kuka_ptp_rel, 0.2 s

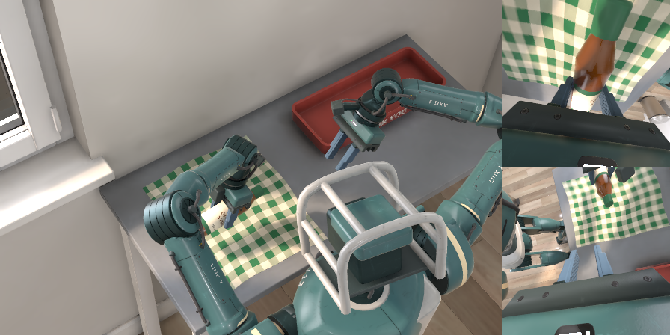R joints 147 67 -121 118 -41 76 -40, 346 -192 208, 1 53 -85, 100 -5 -2, 30. L joints 130 5 -128 93 -53 74 -26, 437 52 79, 2 22 -97, -100 2 -2, 48. Torso joints 260. Base. Camera -471 592 1686, 49 -33 -80, -56 -83 1

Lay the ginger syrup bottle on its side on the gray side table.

R: PTP_REL {A1 0.01, A2 -0.12, A3 0.03, A4 -0.05, A5 0.05, A6 -0.01, A7 0.05}
L: PTP_REL {A1 0.32, A2 -5.51, A3 -0.73, A4 -2.08, A5 1.13, A6 3.29, A7 0.52}
L: GRIP(37.7)
